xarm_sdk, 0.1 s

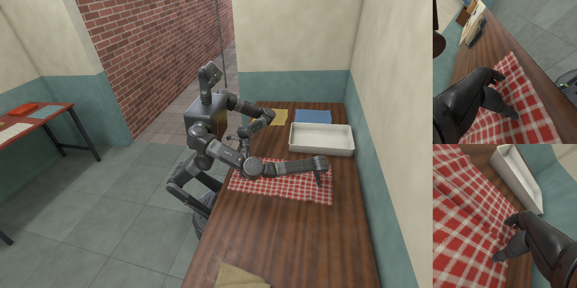R 649 -110 30, 19 1 -98, 1 100 2, 86, tips 15 -1 126, 21 98 126, 4 100 125, -13 98 122, -28 98 105. L 234 -103 30, 10 -1 -99, 0 100 -1, 91, tips 15 5 125, 21 -100 126, 4 -103 126, -13 -99 122, -28 -99 105. Base. Camera 526 -1111 986, -33 75 -58, 94 31 -13
right.set_servo_cartesian([648.5, -109.7, 30.3, 179.0, 10.7, 179.2])
right.set_gripper_position(758)
right.move_thumb(15.3, -1.3, 125.8)
right.move_index(20.9, 98.4, 126.2)
right.move_middle(4.0, 100.2, 125.3)
right.move_ring(-12.6, 98.2, 121.9)
right.move_little(-27.6, 98.2, 105.5)
left.set_servo_cartesian([234.2, -102.6, 30.3, -179.6, 5.9, -179.7])
left.set_gripper_position(804)
left.move_thumb(15.5, 4.5, 125.2)
left.move_index(21.3, -99.5, 126.1)
left.move_middle(3.9, -102.9, 125.7)
left.move_ring(-12.7, -99.4, 122.0)
left.move_little(-27.9, -99.0, 105.2)
base.move(0.0, 0.0, 0.0)

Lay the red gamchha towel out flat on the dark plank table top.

right.set_servo_cartesian([648.0, -106.6, 33.0, 179.0, 10.7, 179.3])
right.set_gripper_position(739)
right.move_thumb(15.3, -2.3, 124.6)
right.move_index(21.0, 95.6, 125.8)
right.move_middle(4.0, 95.3, 125.3)
right.move_ring(-12.6, 94.6, 121.9)
right.move_little(-27.6, 98.0, 105.6)
left.set_servo_cartesian([234.1, -102.0, 32.5, -179.6, 5.9, -179.7])
left.set_gripper_position(749)
left.move_thumb(15.4, 3.7, 124.5)
left.move_index(21.3, -96.7, 125.5)
left.move_middle(3.9, -98.3, 125.6)
left.move_ring(-12.7, -97.2, 122.0)
left.move_little(-27.9, -97.3, 105.5)
base.move(-0.1, -0.1, 0.0)
